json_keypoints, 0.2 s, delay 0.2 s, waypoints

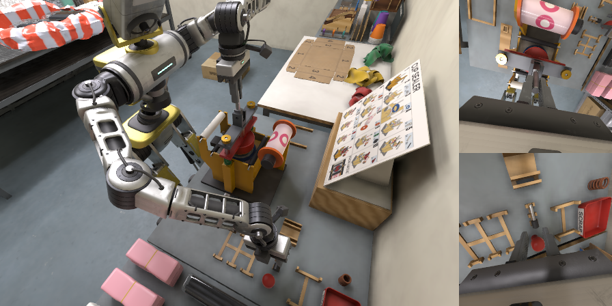R 619 -290 76, 27 0 -96, 96 0 27, 29. L 372 -2 372, 6 0 -100, 2 -100 0, 13. Base. Camera 624 -506 749, -33 58 -74, 89 45 -5
{"right": {"points": [586.1, -289.7, 191.3, 595.4, -289.6, 69.1, 642.6, -289.7, 82.6]}, "left": {"points": [364.8, -2.2, 492.1, 372.8, -19.0, 372.4, 372.1, 14.3, 372.3]}, "base": [0.0, 0.0, 0.000]}

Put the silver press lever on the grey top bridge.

{"right": {"points": [585.6, -289.6, 192.0, 594.9, -289.4, 69.9, 642.1, -289.5, 83.4]}, "left": {"points": [378.2, -1.5, 485.2, 378.5, -11.9, 365.2, 378.1, 8.1, 365.1]}, "base": [-0.1, 0.0, 0.000]}
